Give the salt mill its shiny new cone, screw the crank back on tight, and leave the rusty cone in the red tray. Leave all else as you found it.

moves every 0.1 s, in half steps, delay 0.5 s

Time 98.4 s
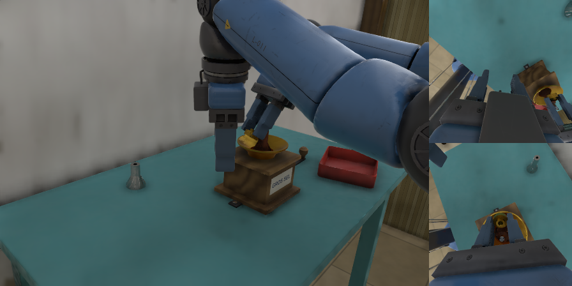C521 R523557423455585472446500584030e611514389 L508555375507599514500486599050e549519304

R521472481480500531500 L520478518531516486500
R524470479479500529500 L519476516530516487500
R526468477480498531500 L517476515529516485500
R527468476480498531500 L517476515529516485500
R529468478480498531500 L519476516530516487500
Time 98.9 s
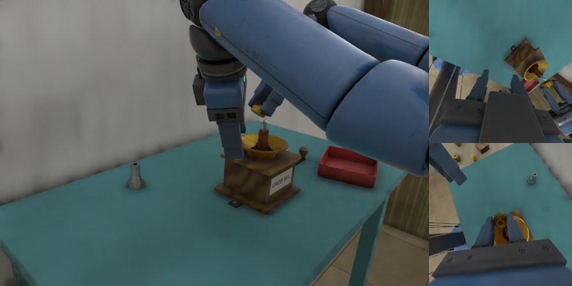C521 R526546418445575464445500584030e618516386 L513549380524589538511459590050e552519302

R530468480479500529500 L519476516531516486500
R531468479479500529500 L517474515530518484500
R531468479480498531500 L518474512529518485500
R530468480482498530500 L518476512529516485500
R528468481482498527500 L518474512530516487500
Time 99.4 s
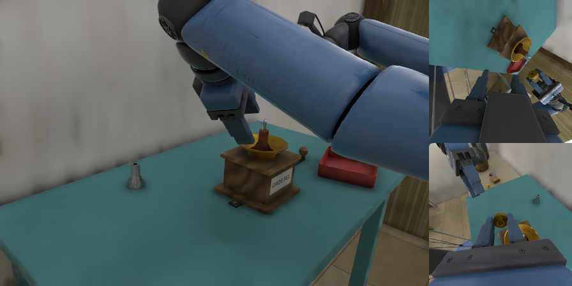C521 R533537413427548451444500583030e627518379 L518543385542571556517433573050e553519302

R526474485484500523500 L516474513530516487500
R520482486488500518500 L518474512530516484500
R512488492492498513500 L518476512530516484500
R507492495496498508500 L517478510529516485500
R503494498498500504500 L518478509530516487500
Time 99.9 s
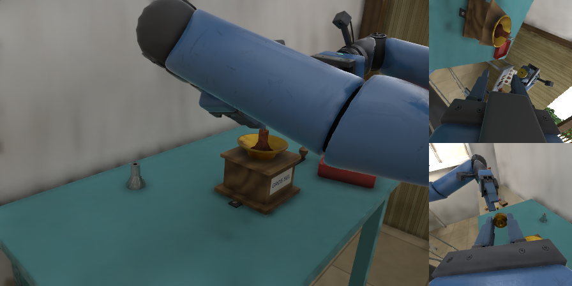C521 R542528407418517445444500583030e633519372 L523536389560547565516414548050e551519304

R503498498497500502500 L520480511530516487500
R502498499498500501500 L518482509527514486500
L518484509522512490500
L526486516513508494500
L533486523
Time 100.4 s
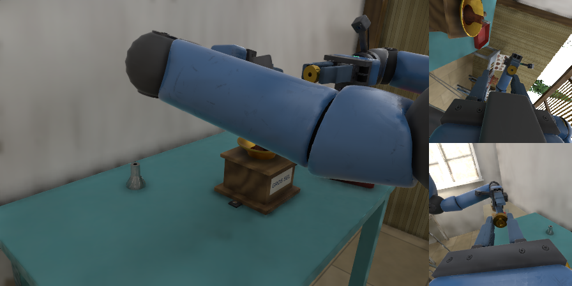C521 R546524405418501443443500582030e635519369 L528529392575519563508402519050e547519307

L532490522
L525496515
L516498509
L509500506
hold
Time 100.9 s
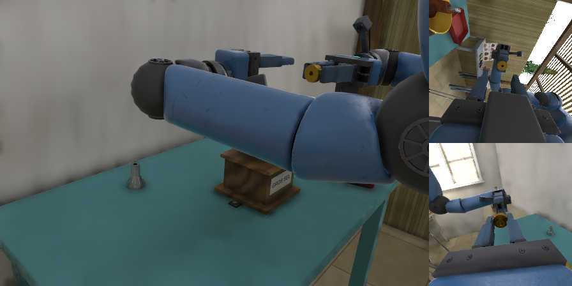C521 R546524404418500443443500582030e635519369 L534525396582500557500400500050e545519309

hold
hold
hold
L500498500
hold
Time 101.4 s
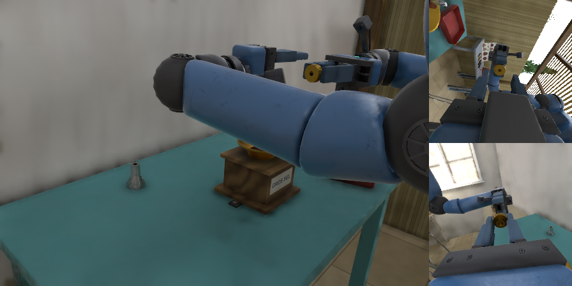C521 R546524404418500443443500582030e635519369 L539524399582500557500400500050e546519308

hold
L500500500
L501500502
L510500508
L521500512
L526502516
L526502516
L522500514
L518498512
L514498510
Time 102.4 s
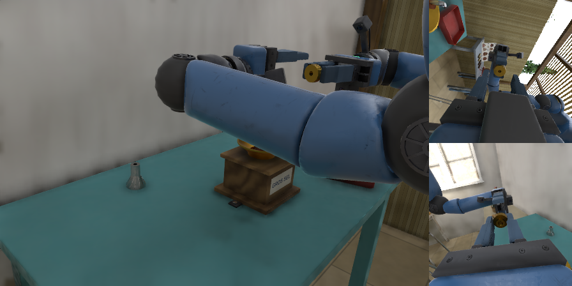C521 R546524404418500443443500582030e635519369 L540524400582500557500400500050e546519308

L509500506
L504500502
hold
L500500500500500500460
L500500500500500500460
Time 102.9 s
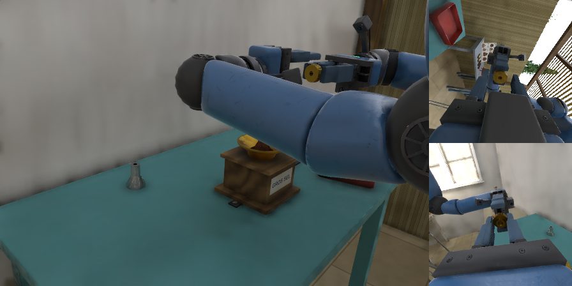C521 R546524404418500443443500582030e635519369 L546524404582500557500400500050e546519308

L500498500500500500460
hold
hold
L500500500500500500462
hold
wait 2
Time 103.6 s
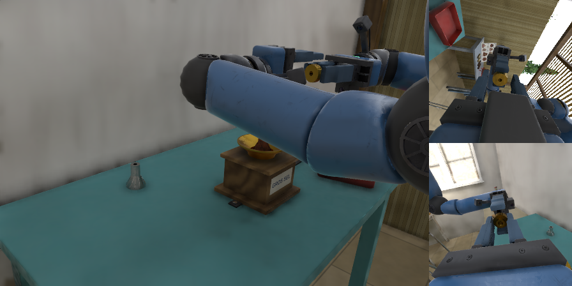C521 R546524404418500443443500582030e635519369 L547524405582500557500400500038e546519308

hold
hold
hold
R500500500500500500514
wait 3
R507500503
R517500510
R522500519504500499500 L495500496
R524504525511500498500 L485500489
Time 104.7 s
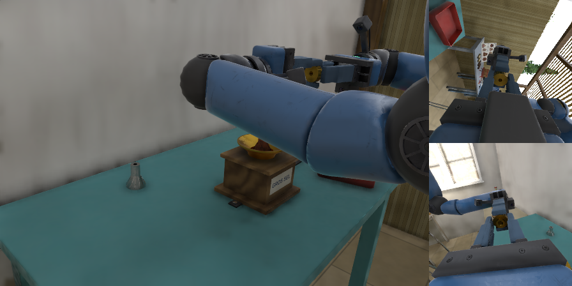C521 R546524404418500443443500582044e635519369 L547524405582500557500400500029e546519308

R519508524519498496500 L471504479498500501500
R504510517529498497500 L457510469496500505500
R492510510534498496500 L455522470492500513500
R487512506535500495500 L466536479486500522500
R486512507537500494500 L475544485480500528500
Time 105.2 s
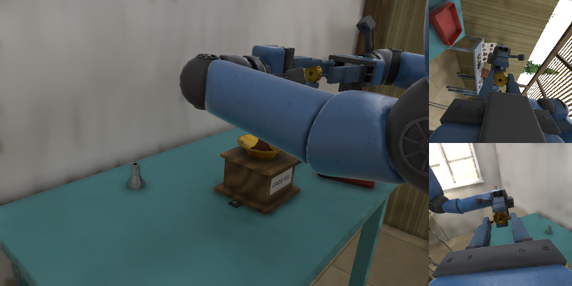C521 R550524407418502444443498582044e635519370 L546525404582500557500400500029e546519308

R486512507535498495500 L478548486480500531500
R487512509535498495500 L478550489478500532500
R485514510535498495500 L478550489477500530500
R485514510535496495500 L477548487479500529500
R486512507534492493500 L475548485480500531500
